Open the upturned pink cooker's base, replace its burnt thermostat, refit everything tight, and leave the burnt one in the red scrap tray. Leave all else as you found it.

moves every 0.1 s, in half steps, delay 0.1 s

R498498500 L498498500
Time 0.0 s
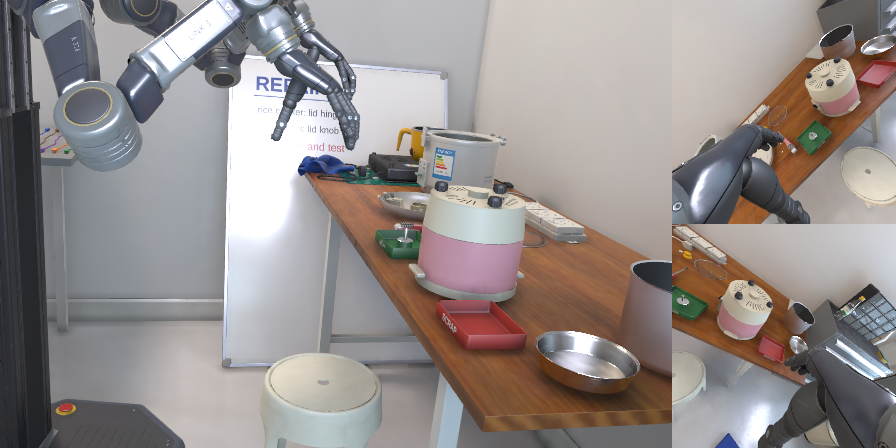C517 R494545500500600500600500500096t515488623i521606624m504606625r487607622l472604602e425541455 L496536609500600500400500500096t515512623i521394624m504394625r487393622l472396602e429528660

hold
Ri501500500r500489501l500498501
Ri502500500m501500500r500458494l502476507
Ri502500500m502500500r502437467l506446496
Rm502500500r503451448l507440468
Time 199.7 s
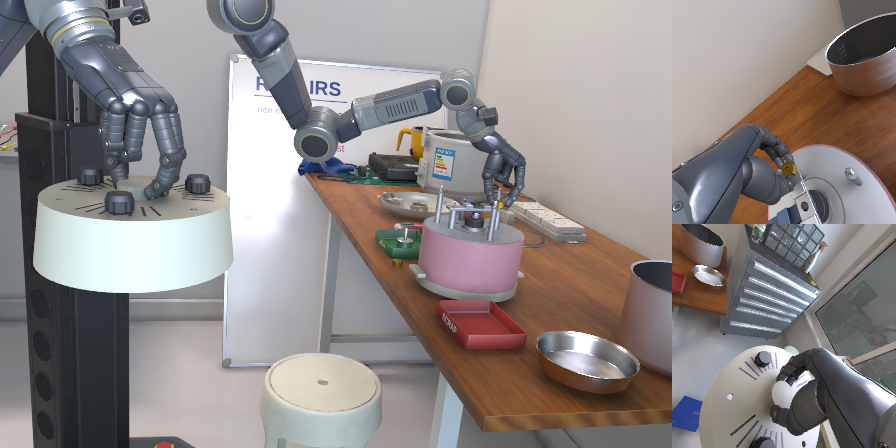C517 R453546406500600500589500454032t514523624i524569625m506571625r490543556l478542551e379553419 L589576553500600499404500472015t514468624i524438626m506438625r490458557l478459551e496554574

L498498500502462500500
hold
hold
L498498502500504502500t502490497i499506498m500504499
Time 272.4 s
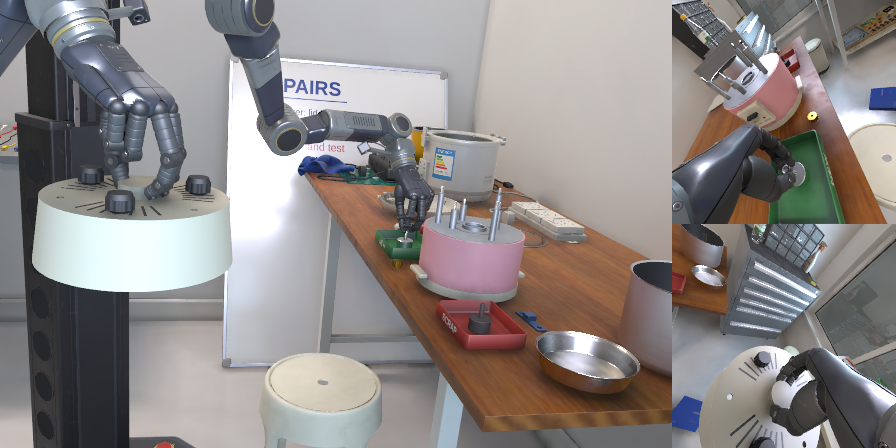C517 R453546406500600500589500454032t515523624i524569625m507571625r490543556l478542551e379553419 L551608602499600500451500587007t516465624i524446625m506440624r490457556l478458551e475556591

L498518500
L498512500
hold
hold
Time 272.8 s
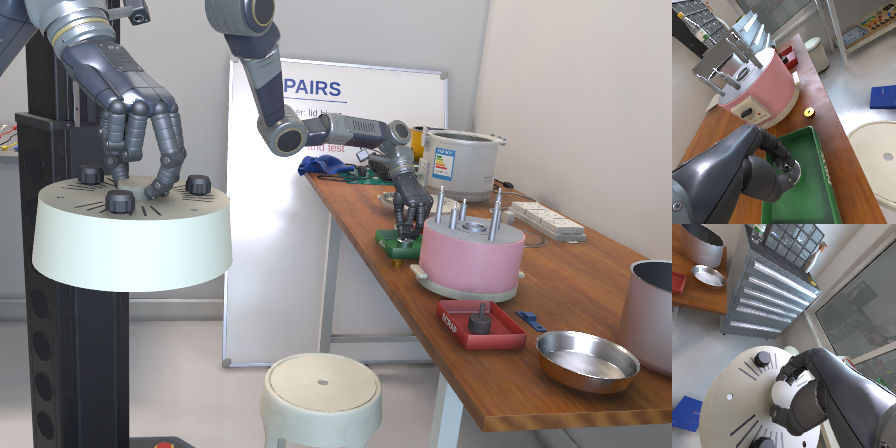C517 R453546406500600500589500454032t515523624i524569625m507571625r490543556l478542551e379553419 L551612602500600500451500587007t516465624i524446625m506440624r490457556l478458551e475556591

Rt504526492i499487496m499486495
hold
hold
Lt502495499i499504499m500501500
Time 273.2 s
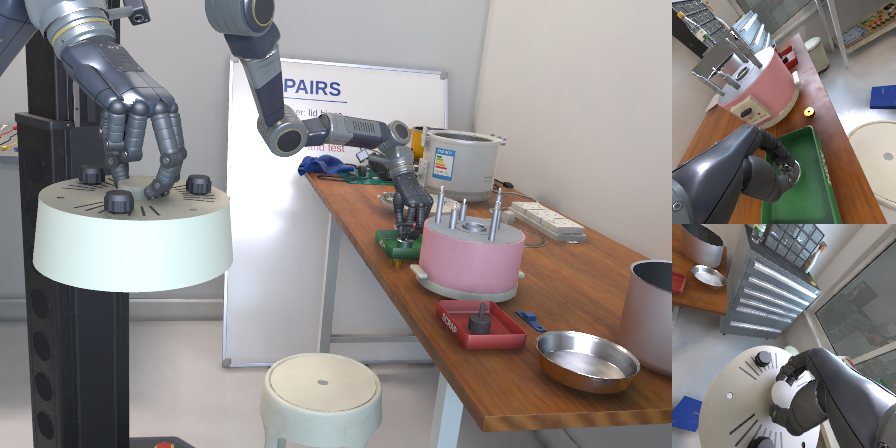C517 R453546406500600500589500454032t516523624i525569625m506571625r490543556l478542551e379553419 L551612602500600500451500587007t516465624i524446625m506440624r490457556l478458551e475556591

Lt501500500i500501500m500501500
Lt500501500i500499500m500498500
Lt500502500i500498500m500497500
Lt500503500i500496500m500495500
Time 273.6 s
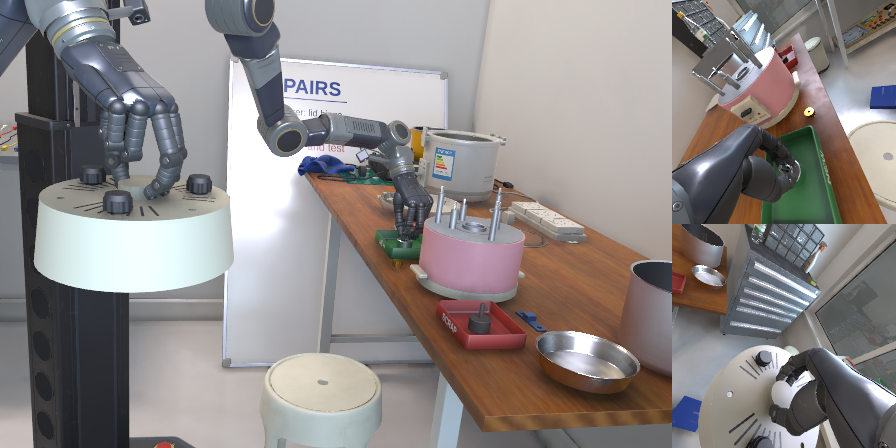C517 R453546406500600500589500454031t516523624i525569625m506571625r490543556l478542551e379553419 L551612602500600500451500587009t516466624i525444626m506440624r490457556l478458551e475556591

Lt500508500i500488499m500492500r500501502l500501501
Lt500516500i500481499m500485500r500501504l501502505
Lt499513500i499484500m500489501r500501503l500501503
Lr500501506l501502503
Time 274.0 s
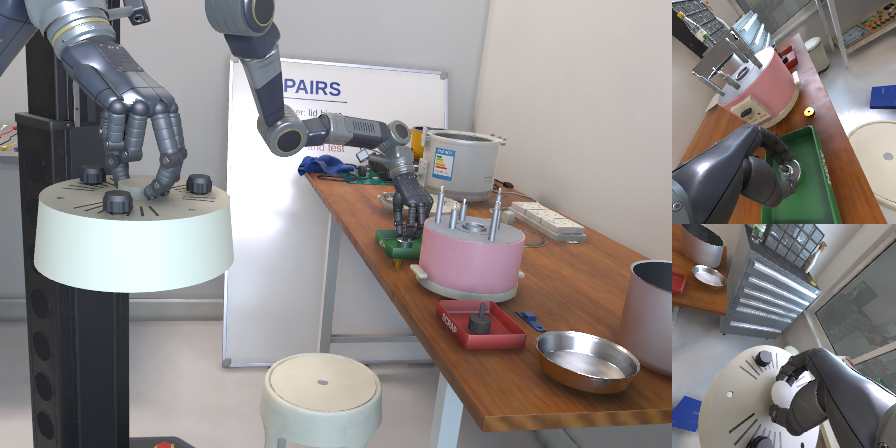C517 R453546406500600500589500454031t516523624i525569625m506571625r490543556l478542551e379553419 L551612602500600500451500587029t516475624i525432625m506430625r490458558l478459553e475556591

Ll501502503
Lr500501505
Rt502526492 Lr500500502
L498504500r500500502l500500502
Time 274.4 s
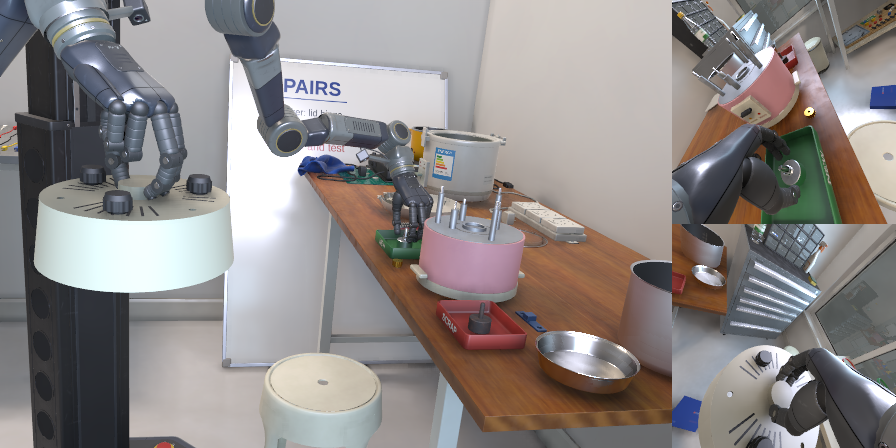C517 R453546406500600500589500454031t516523624i525569625m506571625r490543556l478542551e379553419 L551612602500600500451500587044t515483624i524423625m506423625r490460564l479462557e475556591

L500510500r500500501
L500516500
L502516502l500499501
L500512502
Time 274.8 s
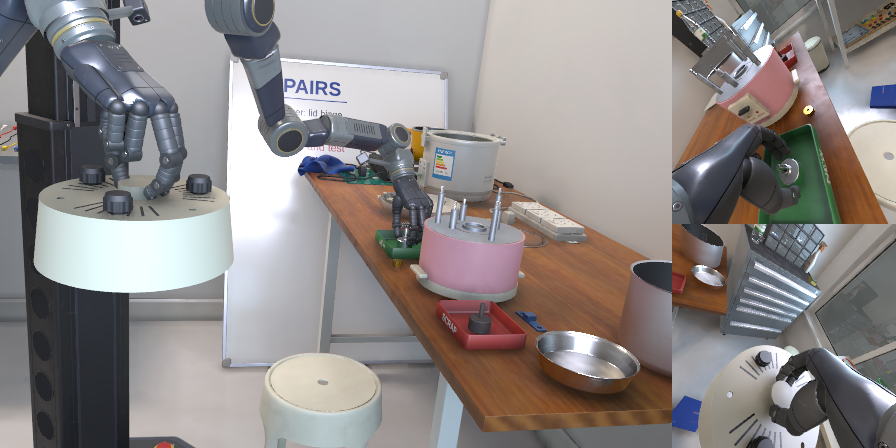C517 R453546406500600500589500454031t516523624i525569625m506571625r490543556l478542551e379553419 L551614602500600500451500587044t515483624i524423625m506423625r490460566l479462559e475556591

hold
hold
L498500498
hold
Lt500495500i500505500m500505500
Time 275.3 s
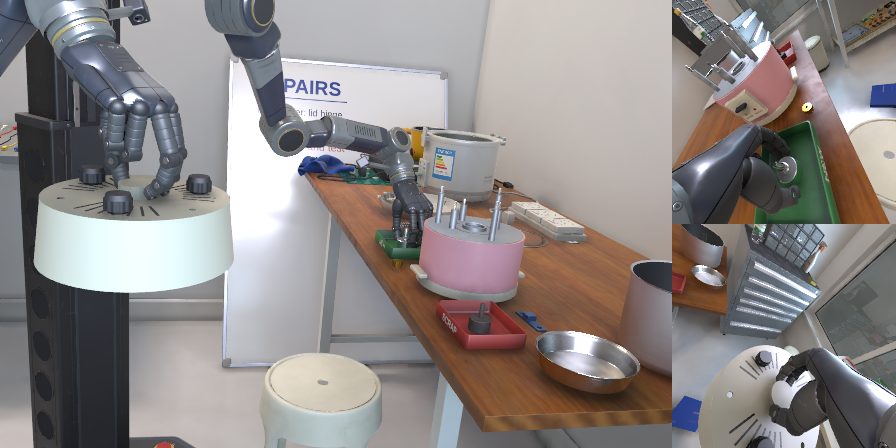C517 R453546406500600500589500454031t516523624i525569625m506571625r490543556l478542551e379553419 L551616603500600500450500587044t515483624i524423625m506423625r490460566l478461560e476556590

hold
Li500505500m500505500
Lt500496500i500505500m500505500
Rt501526492i497487496 Li500505500m500505500
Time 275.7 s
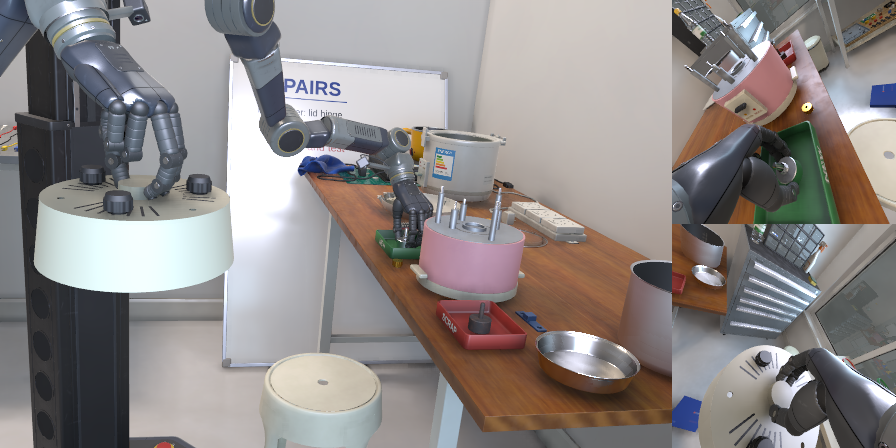C517 R453546406500600500589500454031t516523624i525569625m506571625r490543556l478542551e379553419 L551616602500600500451500587035t515479624i524428625m506428625r490460566l478461560e476556590

Lt500501500i500501500m500501500
Lt500495499i500502499m500502499r500500499l501500499
Lt501488498i499504499m500504498r500500497l501500497
Lt501485497i499507499m500506498
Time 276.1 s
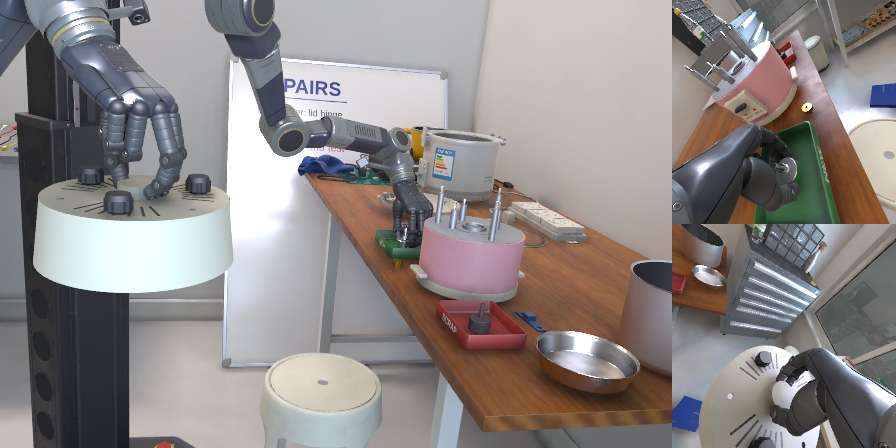C517 R453546406500600500589500454032t514523624i524569625m506571625r490543556l478542551e379553419 L551616602500600500451500587034t515479624i524430626m506431626r490460566l478461560e476556590

Lr500500497l501500497
L498492500t501486497i499508498m500508498r500500497
L498484500r500500497l500500498
L498468500i499508498r500500497l500500498
